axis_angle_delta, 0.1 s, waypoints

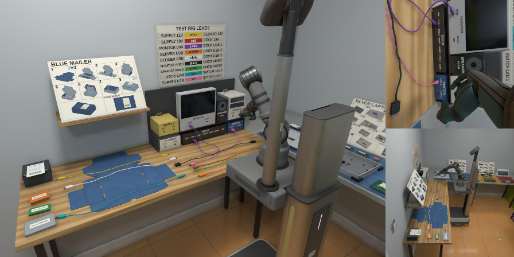R 468 -211 174, 20 -53 -82, 93 37 0, 18, tips 14 18 90, 14 61 92, 5 36 62. Base. Camera -619 847 753, 79 -47 -40, -52 -86 -1

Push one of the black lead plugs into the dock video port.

position: -0.9 -3.7 -6.3; rotation: -0.02 -0.02 -1.00 15.6; gripper: 1.8; thumb: 0.0 0.0 0.0; index: 0.0 0.0 0.0; middle: 0.0 0.0 -0.1
base: 0.0 0.1 0.0
